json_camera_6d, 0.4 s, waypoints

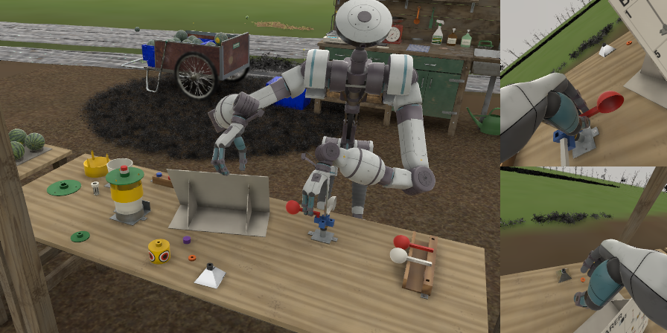R -62 7 1641, 19 97 14, -85 23 -47, 50, tips 21 23 153, 30 93 154, 6 93 154. L 242 181 1811, -6 92 39, 40 -34 86, 6, tips 21 -43 153, 29 -69 154, 6 -70 155. Base. Camera 1085, 1 -89 -45
{"right": {"position": [-0.062, 0.007, 1.641], "rotation": [0.489, 0.028, -0.872, -0.852, 0.231, -0.470], "gripper": 0.050, "thumb": [0.021, 0.023, 0.153], "index": [0.030, 0.093, 0.154], "middle": [0.006, 0.093, 0.154]}, "left": {"position": [0.242, 0.181, 1.811], "rotation": [-0.917, -0.201, 0.345, 0.395, -0.336, 0.855], "gripper": 0.006, "thumb": [0.021, -0.043, 0.153], "index": [0.029, -0.069, 0.154], "middle": [0.006, -0.070, 0.155]}, "base": [0.000, 0.000, 0.000]}

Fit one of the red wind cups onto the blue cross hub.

{"right": {"position": [-0.062, 0.007, 1.641], "rotation": [0.489, 0.028, -0.872, -0.852, 0.231, -0.470], "gripper": 0.050, "thumb": [0.021, 0.023, 0.153], "index": [0.030, 0.093, 0.154], "middle": [0.006, 0.094, 0.154]}, "left": {"position": [0.242, 0.189, 1.815], "rotation": [-0.917, -0.202, 0.344, 0.395, -0.336, 0.855], "gripper": 0.000, "thumb": [0.022, -0.068, 0.143], "index": [0.030, -0.053, 0.147], "middle": [0.006, -0.061, 0.150]}, "base": [0.000, 0.000, 0.000]}
